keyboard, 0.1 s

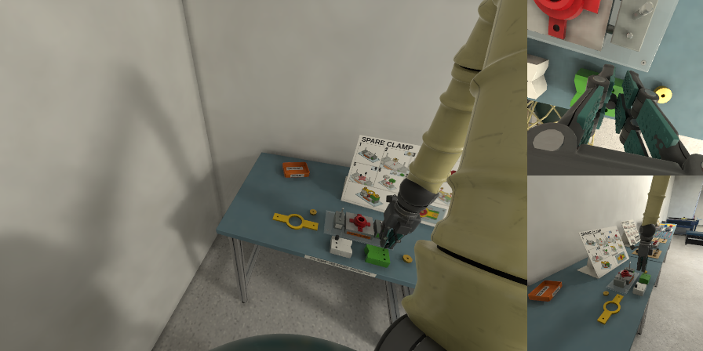R 423 624 422, 0 100 1, 95 0 -30, 13. Base. Camera 698, 0 63 78, 100 0 0

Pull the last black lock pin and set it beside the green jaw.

> f2 x5
